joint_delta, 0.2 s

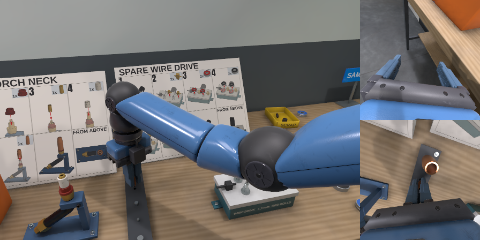R joints -21 49 51 0 -100 -168, 656 6 46, 0 1 -100, 15 -99 -1, 9. L joints 10 -26 121 -33 -48 -139, 411 368 -19, 63 53 -57, 64 -77 0, 94. Torso joints 618. Base. Camera 177 168 479, 74 -48 -47, -54 -84 -1

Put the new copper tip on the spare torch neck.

R492515537500448498497 B500500500
